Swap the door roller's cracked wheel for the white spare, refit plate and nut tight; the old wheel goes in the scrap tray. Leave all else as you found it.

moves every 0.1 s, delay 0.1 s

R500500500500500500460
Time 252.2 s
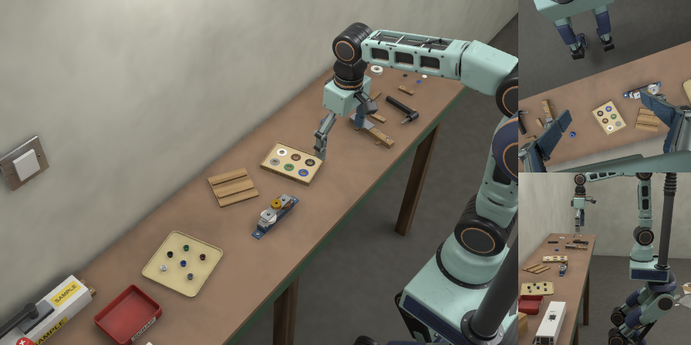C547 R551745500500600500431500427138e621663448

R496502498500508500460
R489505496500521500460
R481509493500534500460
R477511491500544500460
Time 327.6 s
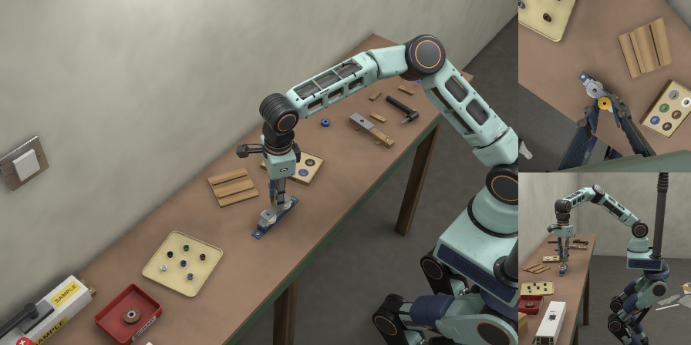C547 R513778483500600500473500596026e593699520

hold
R501503500
R501506501
R501507501
R500507500
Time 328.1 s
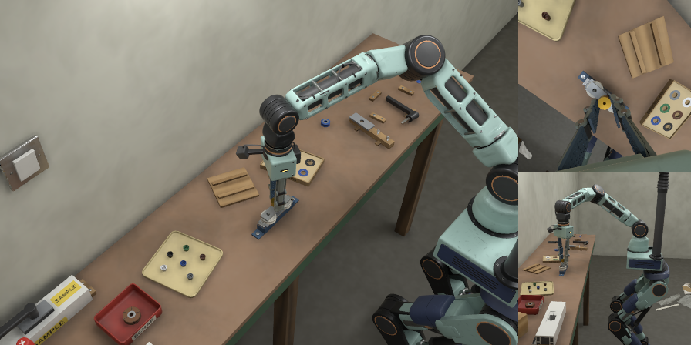C547 R514779483500600500473500596026e593699521

R500504500
R500503500
hold
hold
R500503500500524500500
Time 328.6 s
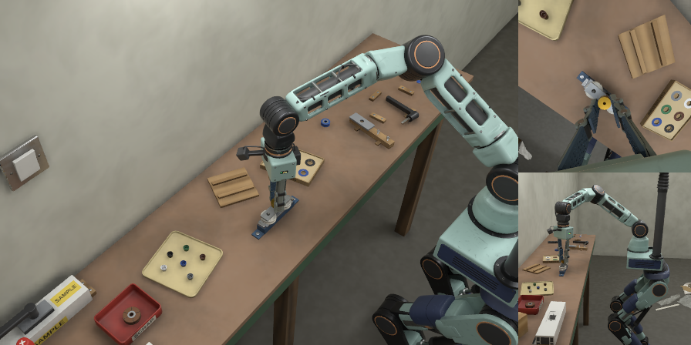C547 R514780483500600500473500596026e593700521

R500503500500548500500
R500503500500556500500
R500503500500556500500
R500503500500557500500e503491489
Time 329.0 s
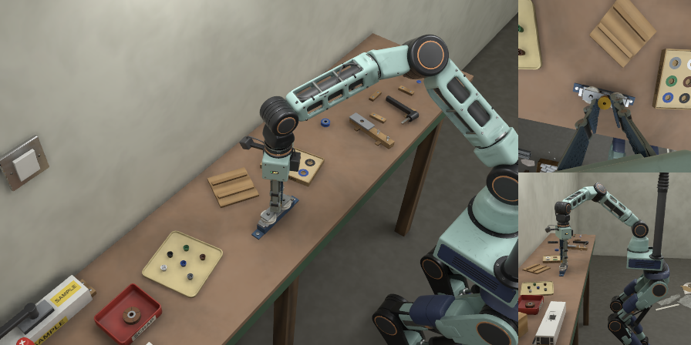C547 R514780483500600500528500596026e594696517

R500503501500557501500
R500503501500557501500
R500503501501558500500
R500503501500557500500
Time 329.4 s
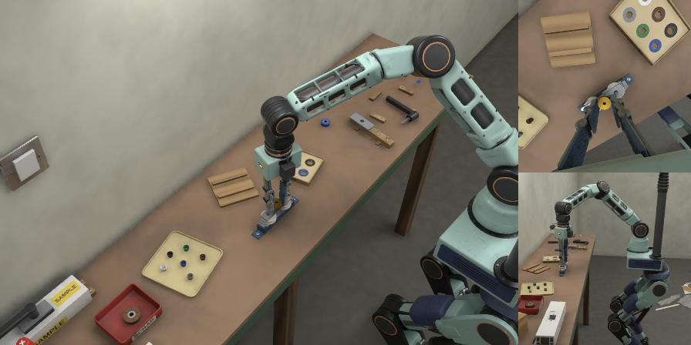C547 R514780483500600500590500543026e595691511

R501503501500556500500
R501503501501557500500
R501503501501557500500
R501503501500557500500e501495489
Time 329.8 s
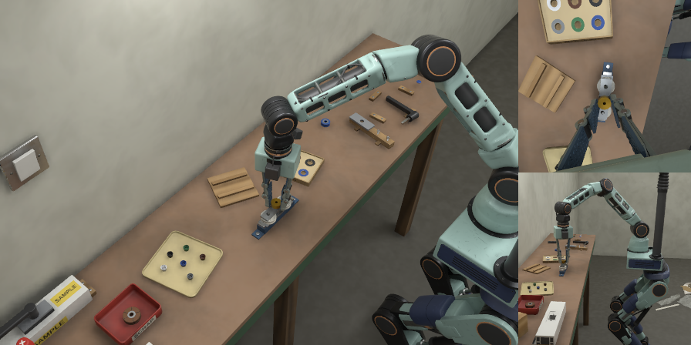C547 R513781483500600500592500460026e596688505

R501503501500558500500
R501503501500557500500
R501503501500556500500
R501503500500556500500
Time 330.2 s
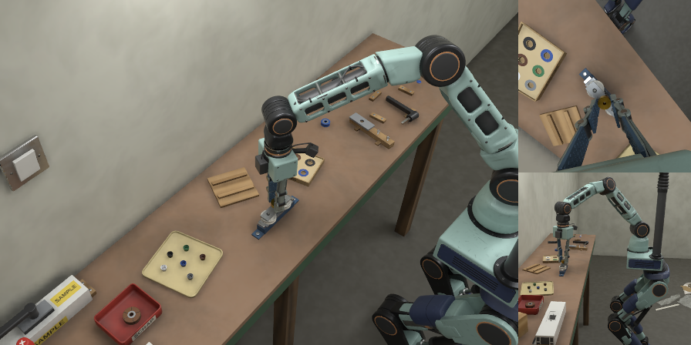C547 R513781483500600500530500405026e596685499

R501503500500557500500
R501503500500557500500
R501503500500557500500
R501503500500557500500
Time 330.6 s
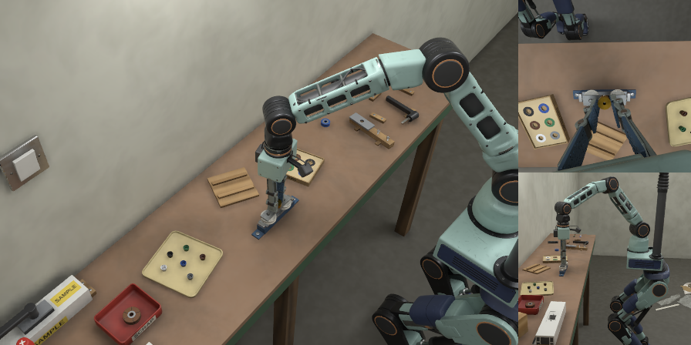C547 R513781483500600500448500415026e597684493

R501503499500556500500
R501503499500557500500
R501502499500556501500
R500502499500557501500
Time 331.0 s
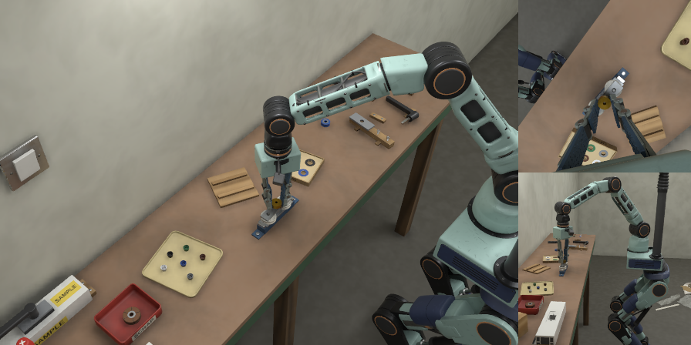C547 R513781483500600500404500472026e596683487

R500502499500557501500
R500502499500557501500e500499491
R500502499500557501500
R500502499500557501500
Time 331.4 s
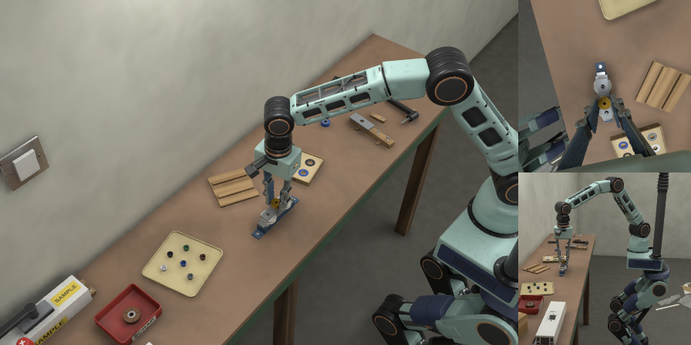C547 R514781483500600500416500554026e597682482

R499502499500555501500
R499502499500542500500
R499503499500528500500e498502484
R500503500500522500500e497504469
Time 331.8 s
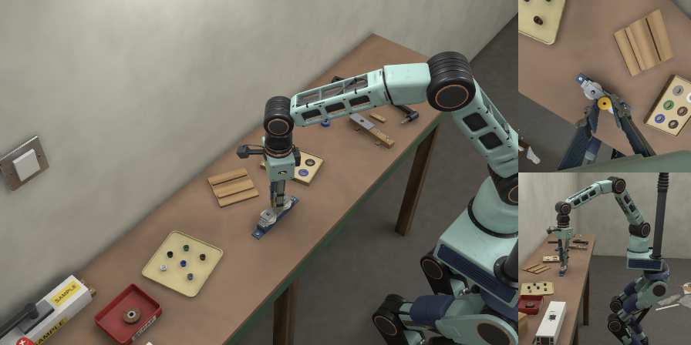C547 R514781483501600500486500599026e596683478

R500503500500521500500e495510456
R500503500501520500500e493516451
R499502499501516500500e493517458
R499501499501509500500
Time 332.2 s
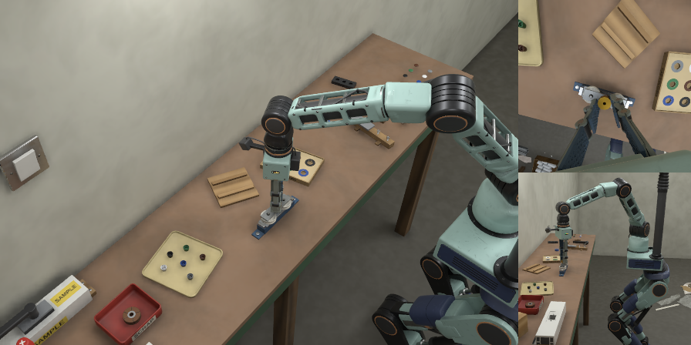C547 R514781483500600499517501598026e595686462

hold
hold
R499501499501496500513
R499501499501489500500
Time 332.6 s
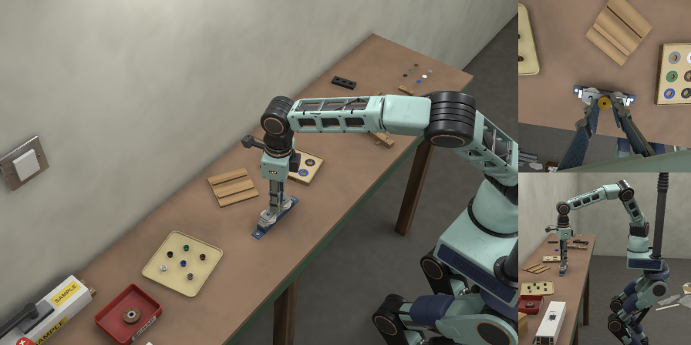C547 R514781483500600500525500597026e594688457

R499501500500470500500
R500500501500451500500
R500500501500442500500
R500499500500441500500e503494511
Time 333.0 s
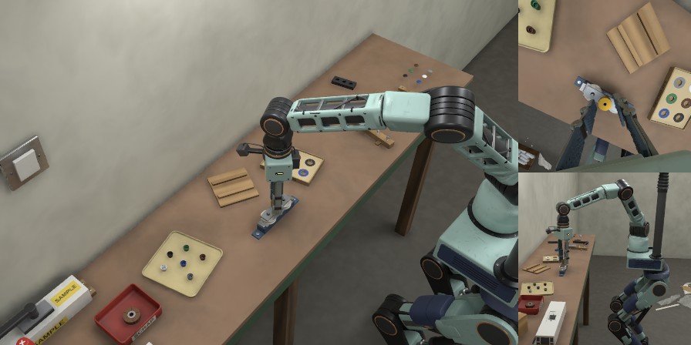C547 R514782483500600500482500598039e594687460

R500499500500440500500
R501500500500441500500
R500500501500441500500
R500500500500441500500
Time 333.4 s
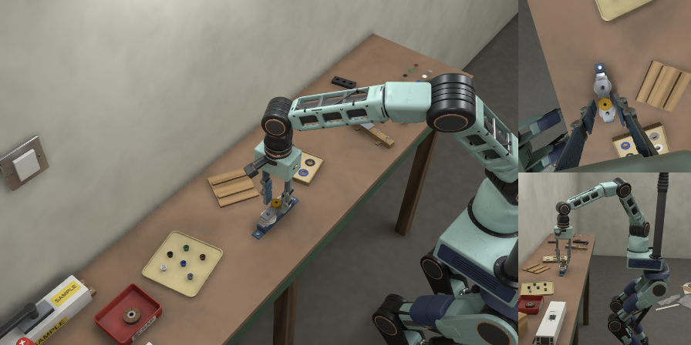C547 R514781483500600500412500547039e595684466

R500499500500440500500
R500499501501441500500
R500500501501441500500
R500500500500441499500
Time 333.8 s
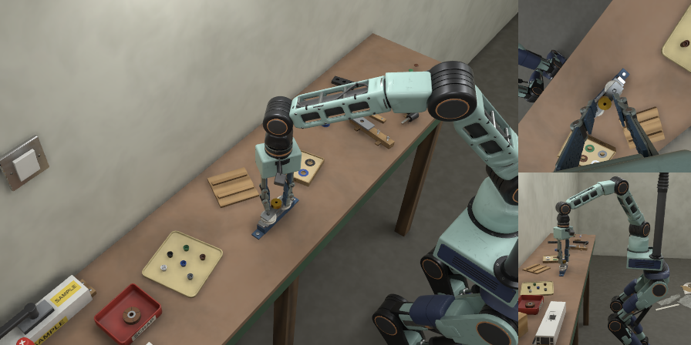C547 R514781483500600500408500460039e596683472

R500500500500441499500
R500500500500441499500
R500500500500441500500e501500510
R500500500500441500500
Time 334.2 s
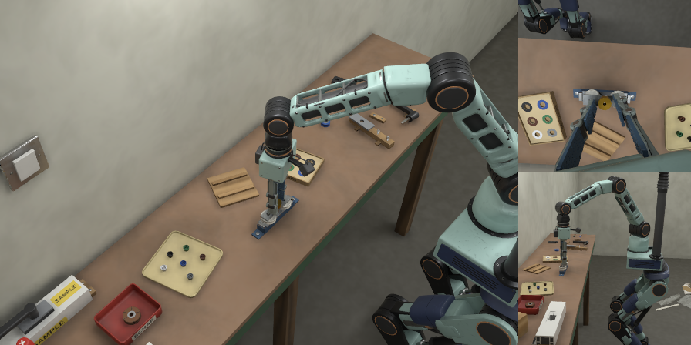C547 R514781483500600500464500407039e596682478

R501500500500440499500
R500499500500441499500
R500500500500441500500
R500500500500440500500
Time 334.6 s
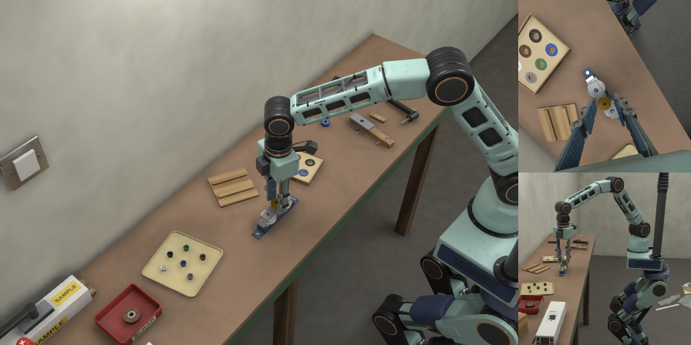C547 R514781483500600500550500413039e597682483

R500500500500441500500
R500500500500441499500
R500500501500441499500
R500500501500441500500
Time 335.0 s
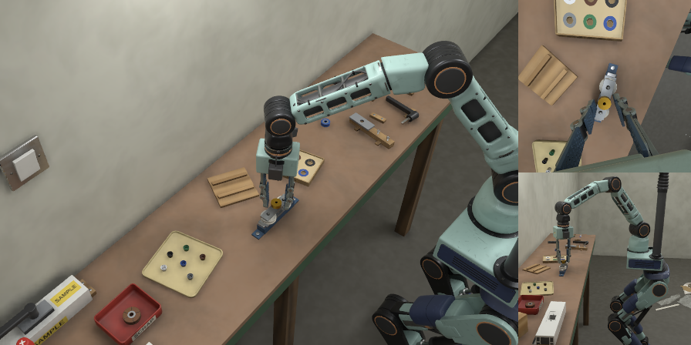C547 R514781483500600500600500497039e597683489

R500499500500440500500e501501510
R501499500500441500500
R500500500500441500500
R500500500500444500500
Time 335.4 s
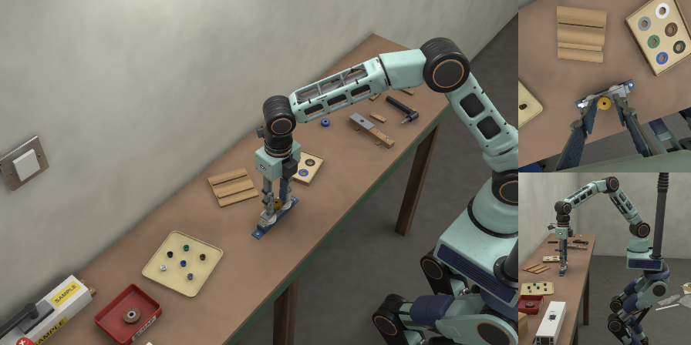C547 R514780483500600500573500568039e597683494

R500500500500457500500
R500500500500470500500
R500501500500477499500
R501502500500479499500e497509520
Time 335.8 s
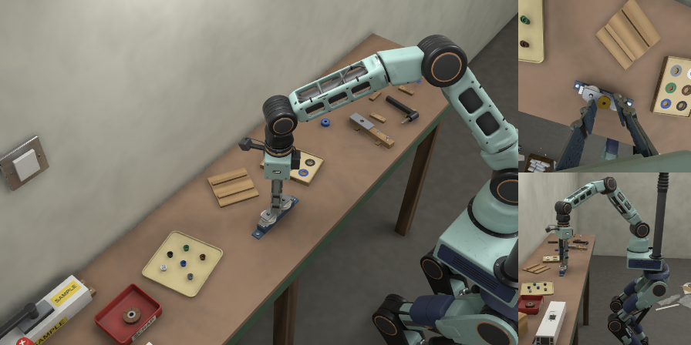C547 R514780483500600500503500600039e597685499

R501502499500479499500e495520541
R500499501500484500500e496521539
hold
hold
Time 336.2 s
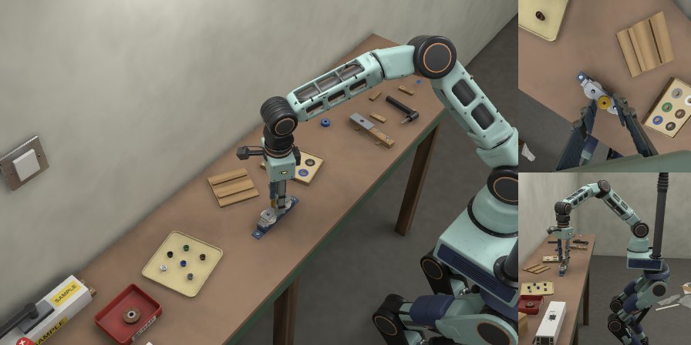C547 R514781483501600500476500597039e595691511

hold
R499500500500500500461
hold
hold
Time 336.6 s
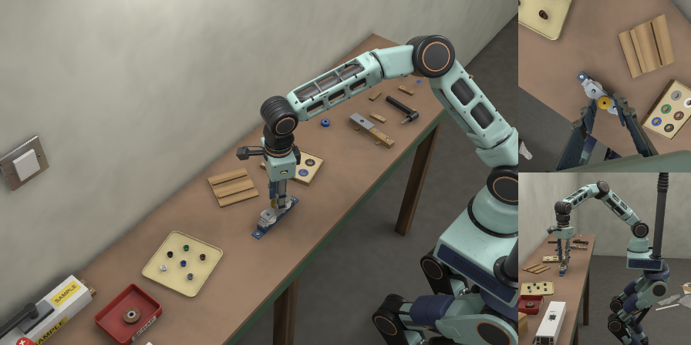C547 R514780483500600500473500596039e595692512

hold
hold
hold
hold
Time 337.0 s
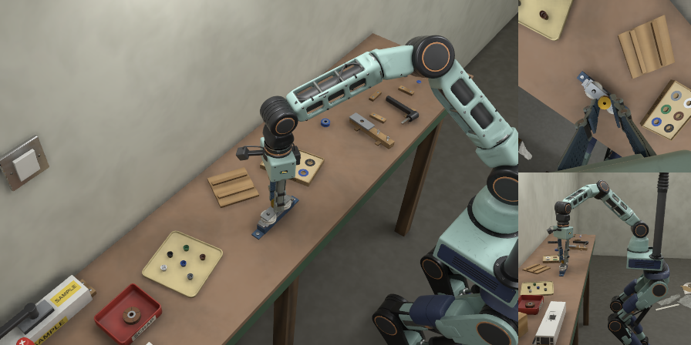C547 R514780483500600500473500596027e595692512

R500500500500515500500
R500500500500538501500
R500500501500552501500
R500500501500555500500
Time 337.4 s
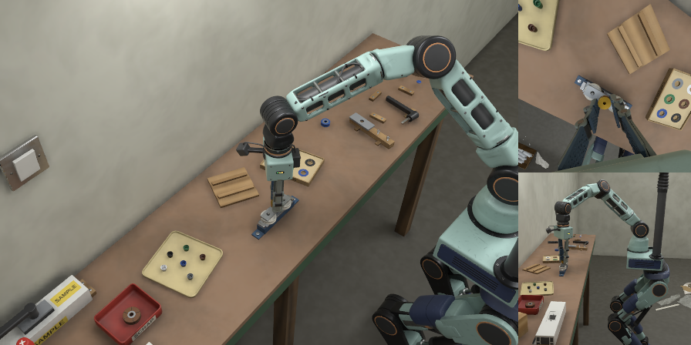C547 R514780483500600500500500600026e595690510

R500500501500556500500
R500500501500557501500
R500500501500556501500
R500500501500556501500
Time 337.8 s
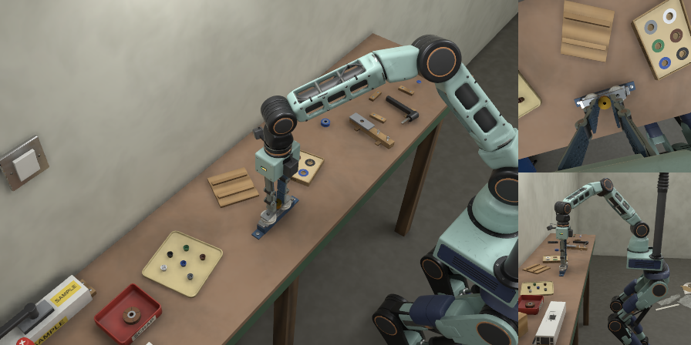C547 R514780483500600500574500567026e596687504

R500500501500556500500
R500500501501557500500
R500500501501556501500
R500499502500556501500
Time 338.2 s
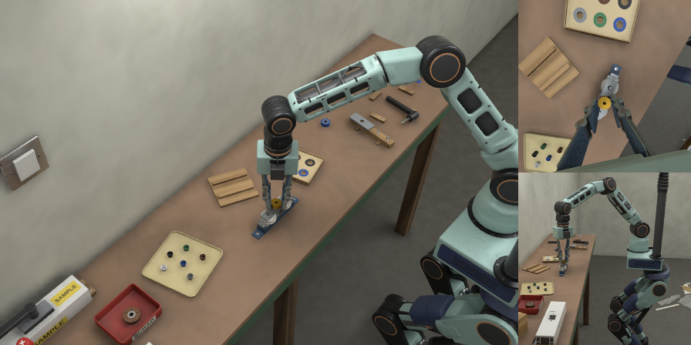C547 R513780483500600500599500488026e596685498

R501499502500557500500
R501499501501556500500
R501499501501556500500
R501499501500556500500
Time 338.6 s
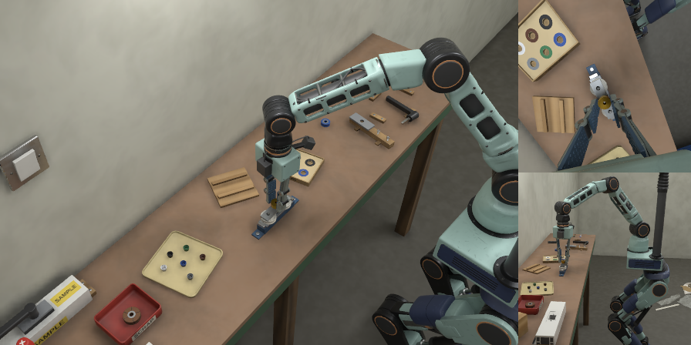C547 R513781483500600500556500417026e597683492

R501499501500556500500
R501499501501556500500
R501499501500556500500
R501499501500556500500
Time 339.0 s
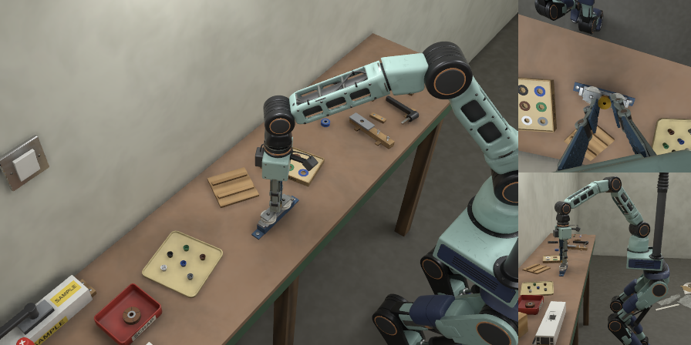C547 R513781483500600500475500403026e597682487

R500499501501556500500
R500499501500556500500
R500499501500556500500
R500499500501556500500
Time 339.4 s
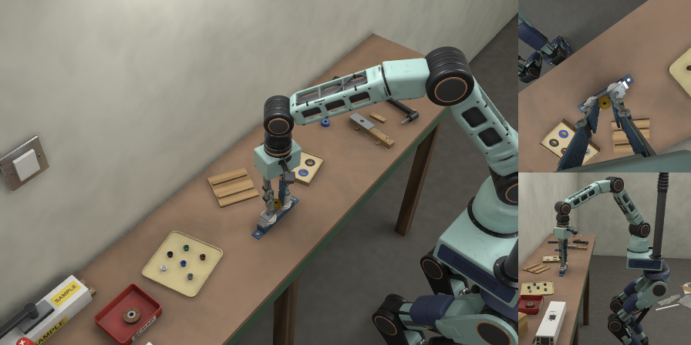C547 R513781483500600499411500455026e597682482

R500499500501556501500
R500498500500556501500
R500498501500556500500
R499498501500557500500
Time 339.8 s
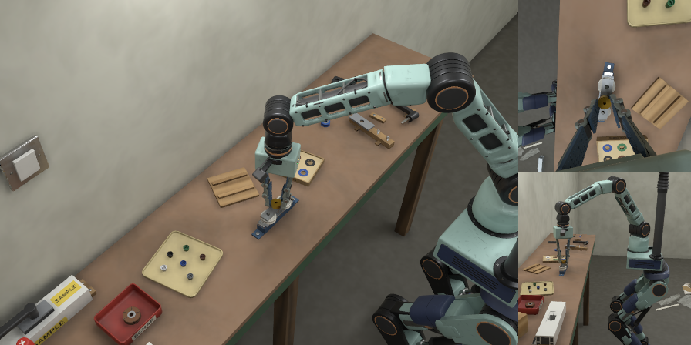C547 R514781483500600500407500537026e596682477

R499498501500556500500
R499498501500556501500
R499498501501547501500
R499498501501533500500
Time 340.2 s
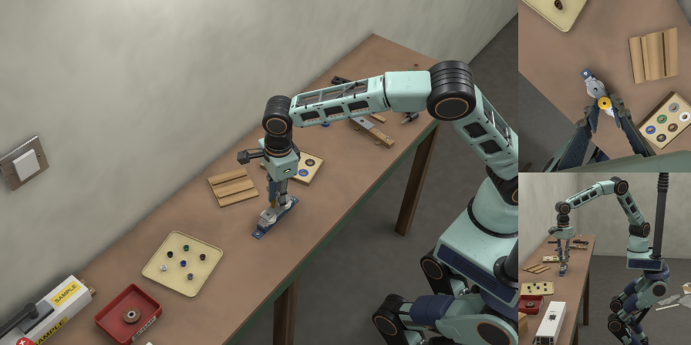C547 R514781483500600499467501594026e596683471

R499498501501523500500
R499499501500521500500e498504485
R500499501500521500500e495512466
R499498501501518501500e494516460
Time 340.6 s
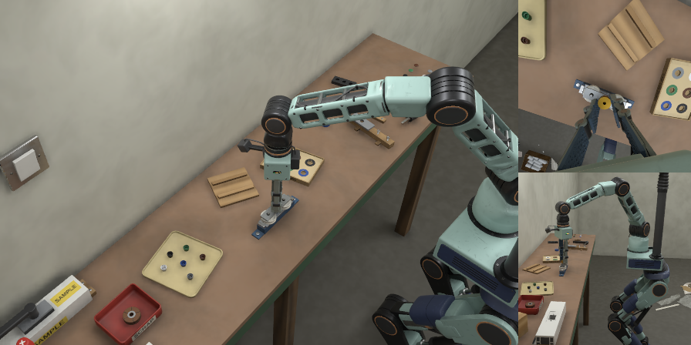C547 R514781483501600499509501600026e595684467

hold
R499498501501502501500
hold
hold
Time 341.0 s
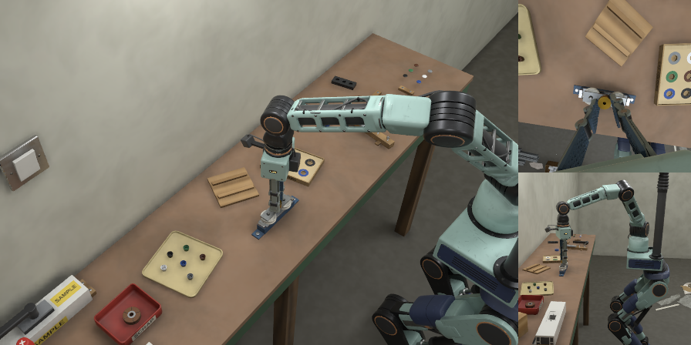C547 R514781483500600499525501597026e594688457

R499498501501496500513
R499498501501488500500
R499498501501469501500
R500500499500450500500
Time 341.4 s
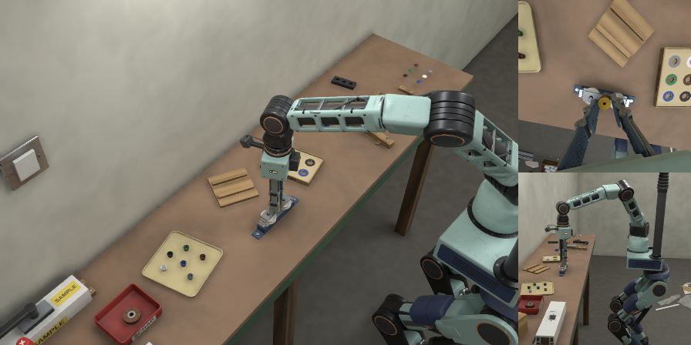C547 R513781484500600500518500598032e594688457

R501500500500442499500e502495511
R500501500500441500500
R500501499500441500500
R500500500500441500500
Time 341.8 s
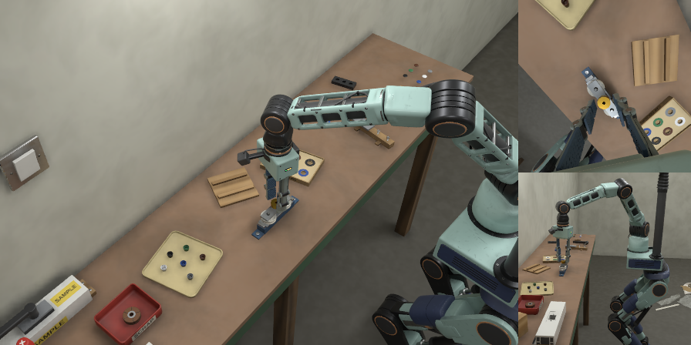C547 R513781483500600500441500581039e595686462

R500500500500441500500
R500500500501441500500
R500500500501440500500
R501500500500441499500
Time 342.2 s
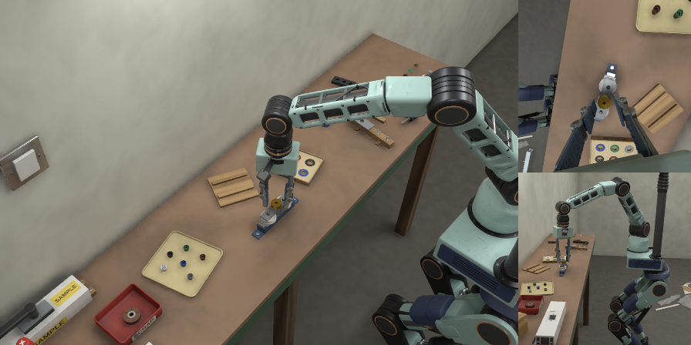C547 R513781483500600500400500504039e596684469

R501500501500441499500
R500500501500441500500
R500500500500441500500
R500500500500441499500
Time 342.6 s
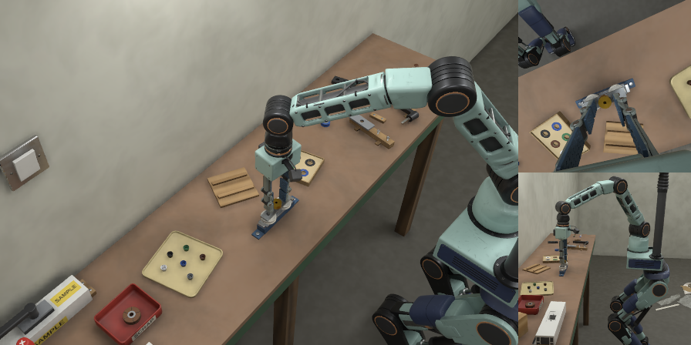C547 R514781484500600500435500424039e597682475

R500500500500440499500e500500509
R500501500500441500500
R500501500500441500500
R500500500500441499500
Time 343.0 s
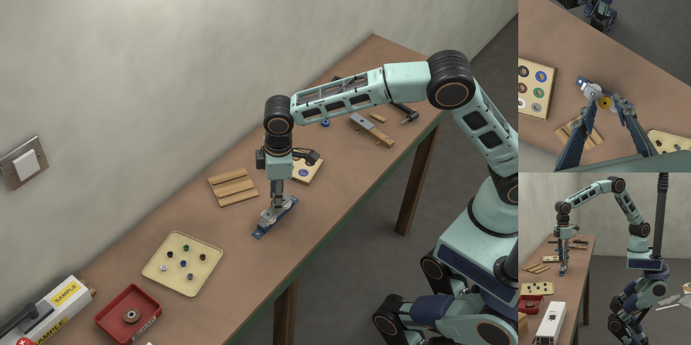C547 R513781483500600500519500402039e597682480

R500500500500441499500
R500500500500441500500
R500500500500440500500
R500500500500440500500
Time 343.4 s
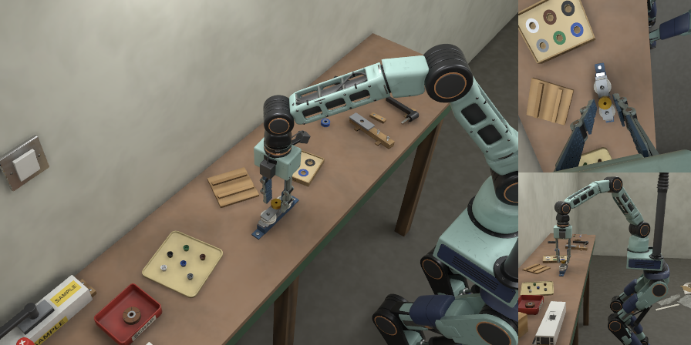C547 R513781483500600500588500453039e597682486

R500500500500441500500
R501500500500441500500
R500500500500441500500
R500500500500441500500
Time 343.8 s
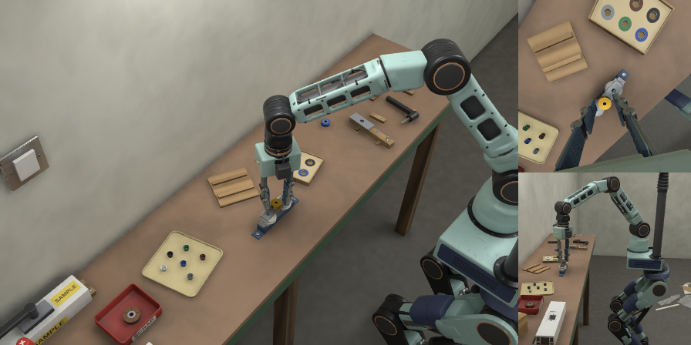C547 R514780483500600500592500540039e597683492

R500501500501440500500e499503510
R500501500501444500500
R500500500500457499500
R500500501500470499500
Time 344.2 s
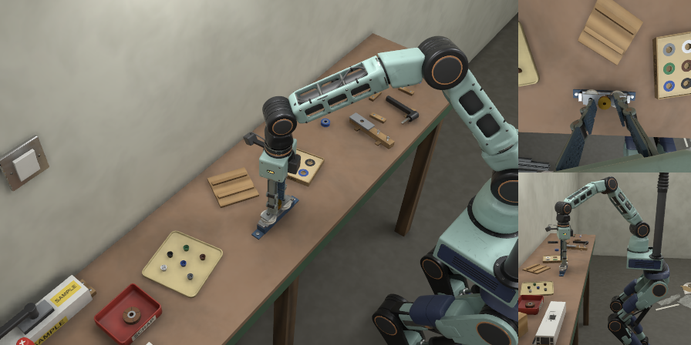C547 R513781483500600501527500596039e597684497

R500501500500477500500
R501502499500478500500e499508521
R501502499500479499500e495521542
R499500501499485500500e495521539
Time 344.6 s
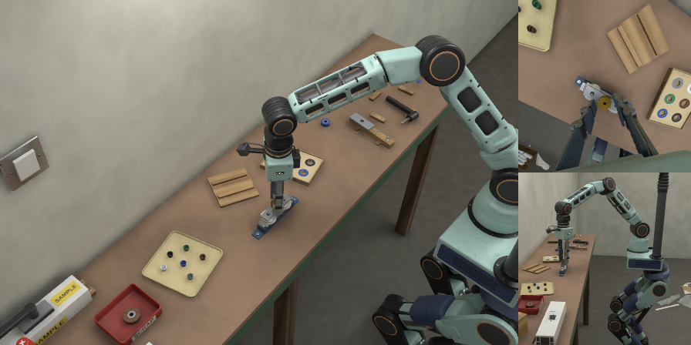C547 R514781483500600501486499599039e596686502

R499498501
hold
R500500499500500500500
R499501500500500500461
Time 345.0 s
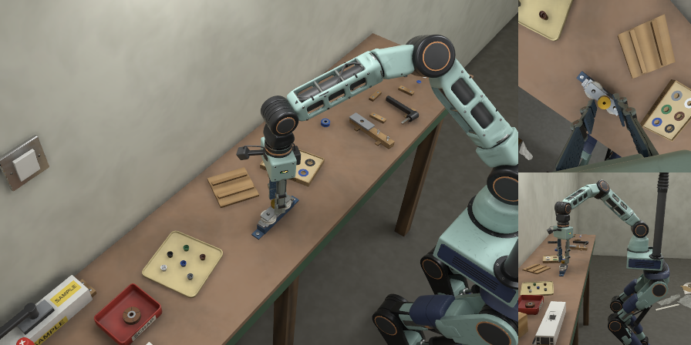C547 R514780483500600500473500596039e595692512

R500500500
hold
hold
hold
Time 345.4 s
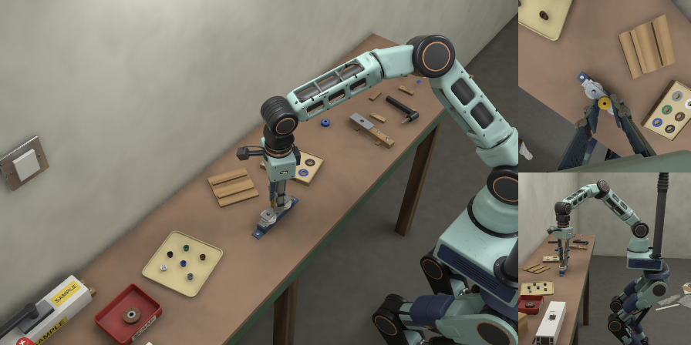C547 R514781483500600500473500596027e595692512

hold
hold
R500500500500515500500
R500500500500538500500
